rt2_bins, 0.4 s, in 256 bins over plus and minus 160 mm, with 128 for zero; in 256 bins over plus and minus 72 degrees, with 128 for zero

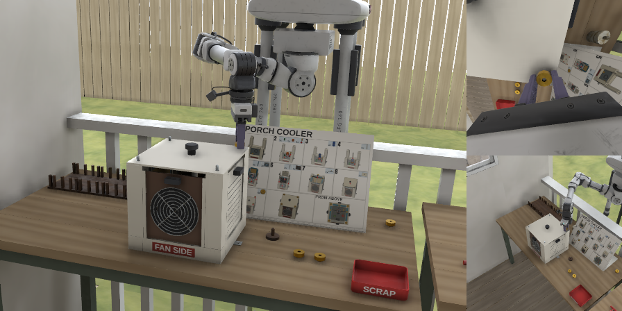R 738 -80 261, 0 1 -100, -93 -36 0, 29. Base. Camera 2144 283 658, -92 -25 -29, -27 96 3

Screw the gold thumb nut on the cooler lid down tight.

0 128 128 128 127 128 53 201 128 128 128
